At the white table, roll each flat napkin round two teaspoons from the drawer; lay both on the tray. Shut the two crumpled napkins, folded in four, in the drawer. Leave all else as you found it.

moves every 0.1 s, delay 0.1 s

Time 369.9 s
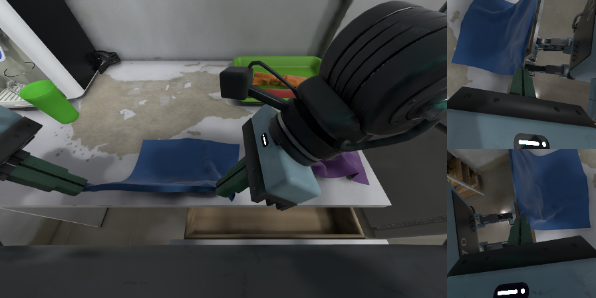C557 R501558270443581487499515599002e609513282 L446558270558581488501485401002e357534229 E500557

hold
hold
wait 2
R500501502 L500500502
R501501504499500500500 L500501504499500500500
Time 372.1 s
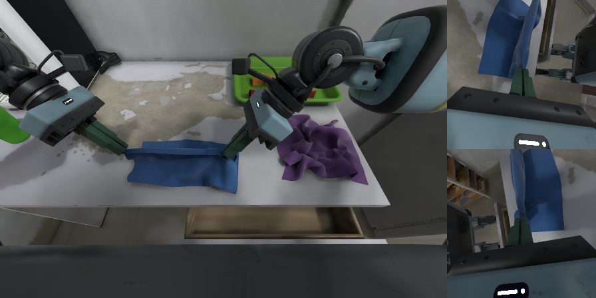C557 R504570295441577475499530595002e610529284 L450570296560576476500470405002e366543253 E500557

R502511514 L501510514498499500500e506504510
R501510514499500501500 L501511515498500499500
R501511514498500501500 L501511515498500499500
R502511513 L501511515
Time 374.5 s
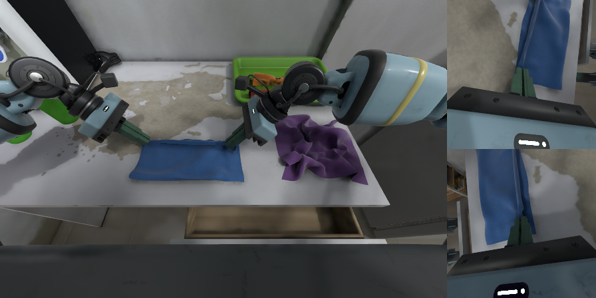C557 R505586311438578491499511599002e609537285 L451586312562578492500489401002e369549257 E500557

R501501501504500500500 L499501500504500501500
L499501500502500500500
R500500499501500500500 L499500500
hold
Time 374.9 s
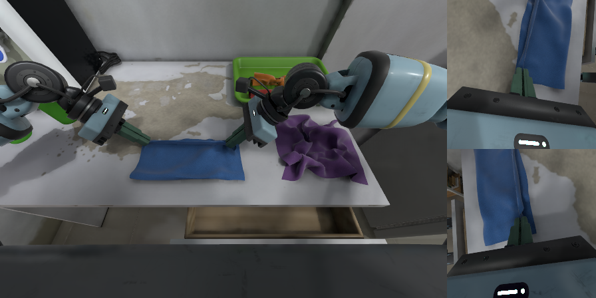C557 R505587311438578494499507600002e610537285 L451587312562578495500493400002e368549255 E500557

R501500500
hold
R500500500500500500514 L500500500500500500515
R500500500 L500500500500500500514
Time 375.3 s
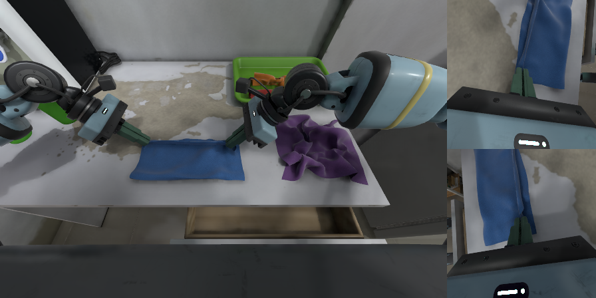C557 R505587311438578494499507600003e610537285 L451587312562578495500493400002e368549255 E500557

hold
hold
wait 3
L500500501501500500500
R500501501501500499500 L500501501502500500500
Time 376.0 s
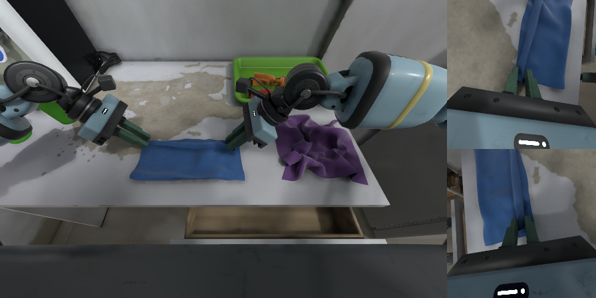C557 R505587311438578494499507600016e610537285 L451587312562579495500493400016e368549255 E500557

R500501501502500499500 L500501501502500500500
R500501501503500500500 L500501501503500500500
R500501502503500500500 L500501502503500500500
R500501503503500500500 L500501503503500500500
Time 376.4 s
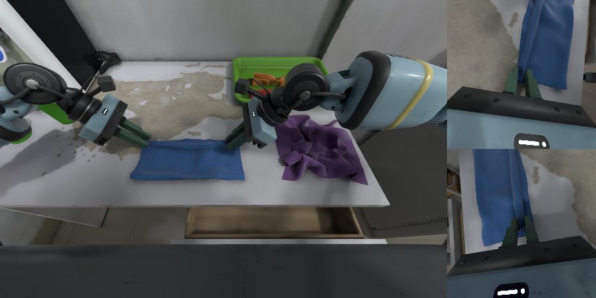C557 R505587312439579497499503600016e610536285 L451587313562579498500497400016e368549254 E500557

R499501506502500500500 L500501505503500500500
R500501508 L499501507
R500501510501500500500 L500501509
R500500510e497498502 L500500510
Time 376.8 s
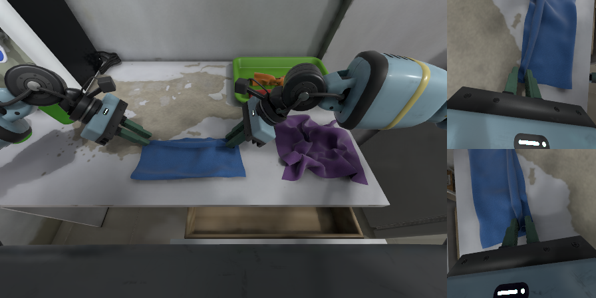C557 R505587315439579499499501600016e609537285 L450588316562579500500500400016e368550256 E500557

R500499509e497497502 L500499511
R500498509 L500498510
R501494506 L500495506
R501491503 L499491503
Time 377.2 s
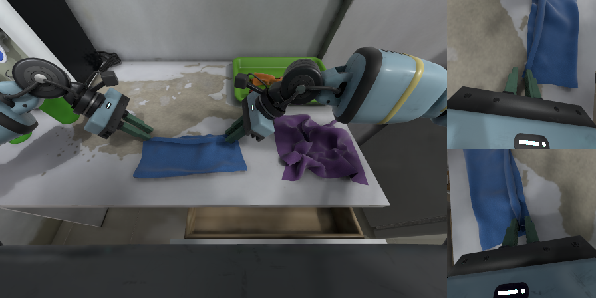C557 R505587318439579499499500600016e608536286 L451587320562579500500500400016e370550258 E500557

R501489502 L498489501
R501490501 L499490501
R501491501 L499490501
R501491501 L499491501
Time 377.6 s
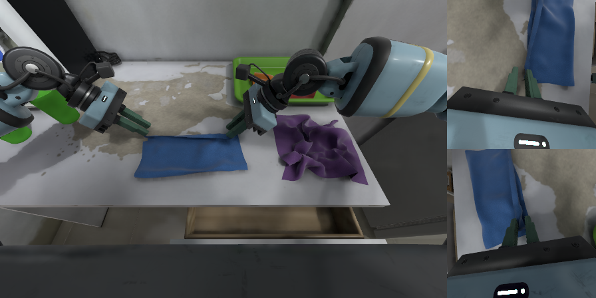C557 R506582319439579499499500600016e609534286 L450582320562579500500500400016e370549259 E500557

R500493501 L499493501
R500496501 L500496501
L500498500
L500499500
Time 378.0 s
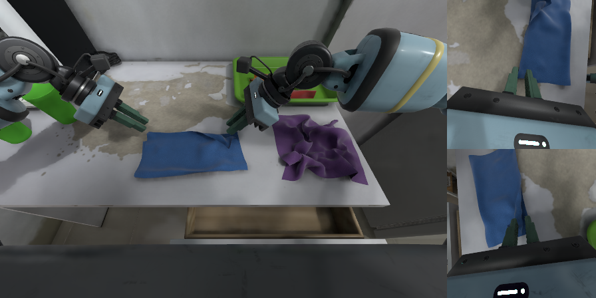C557 R506580319439579499499500600016e609533286 L450580321562579500500500400016e370548259 E500557

hold
hold
R500500499500500500497 L501501500500499500504
R499500496
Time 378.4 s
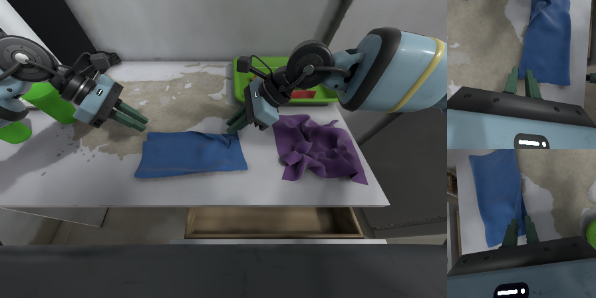C557 R506580319439579499499500600013e609533286 L450580321562579501501500400017e370548259 E500557

R499500493500500499497 L501501500
R499500491500500498500 L501501501
R498499488500501498497 L502502501
R497500485500500498500 L503503501
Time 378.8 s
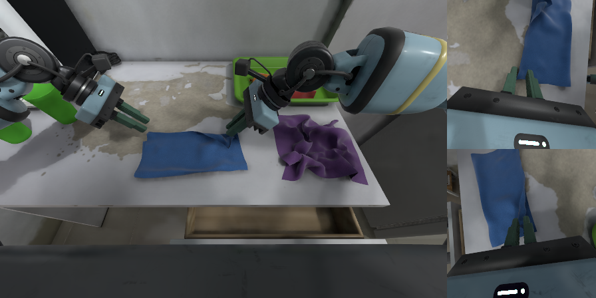C557 R505580315440580500500500600004e609532285 L450580321562579501501500400020e370548259 E500557

R497500484500500498497 L503503501
R496500484500500498500e500493500 L503502501
R496503484e497494501 L503502501
R496507485 L504502502
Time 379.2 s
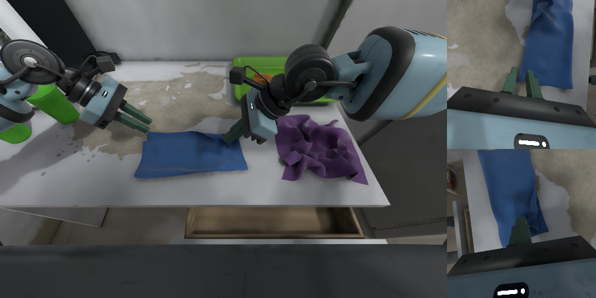C557 R504580308442582500500500600000e609529285 L452581321562579501501500400020e371549260 E500557

R496509489 L503503502500500501500
R497511492 L503503501
R498511495 L502502501
R500510498 L502501500
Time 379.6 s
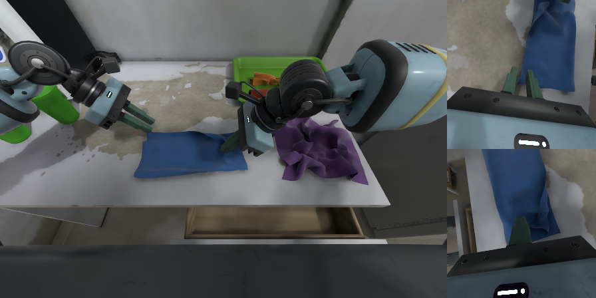C557 R502585304442582500499500600000e608531286 L453582322561579501501500400020e372549261 E500557

R500508500 L501501500
R500505501 L501501500
hold
hold
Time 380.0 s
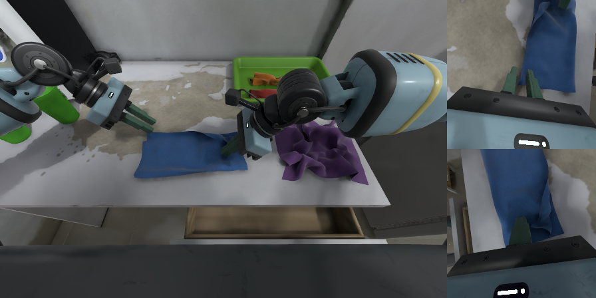C557 R502587304442582500499500600000e608532286 L453582322561579501501500400020e372550262 E500557

hold
R500500501
R501500502
R501500504
R501500507
R501501509
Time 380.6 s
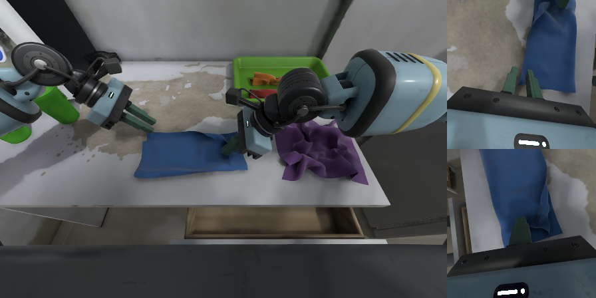C557 R503587306442582500499500600000e608532286 L453582322561579501501500400020e372550262 E500557

R501501510
R501500510
R501500511
R502500512
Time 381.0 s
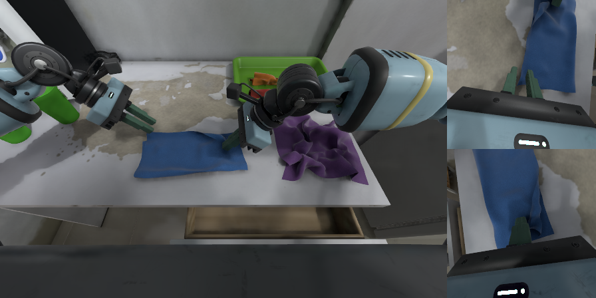C557 R503587310442582500499500600000e607533286 L453582322561579501501500400020e372550262 E500557

R502500512500500499500
R502500512
R501500512e496498502
R502501512e496498502
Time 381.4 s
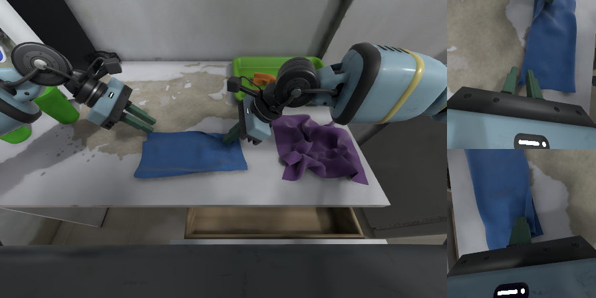C557 R504587316443582499499500600000e606534287 L453582322561579501501500400020e372549262 E500557

R502501511
R502500511
R501500512
R501500512
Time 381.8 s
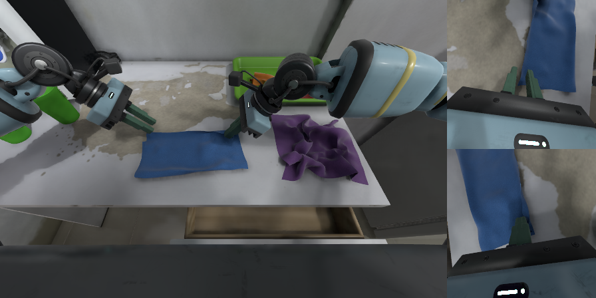C557 R505587321443582500499500600000e605534288 L453583322561579501501500400020e372550262 E500557

R502500512
R503500512
R502501511
R502500511
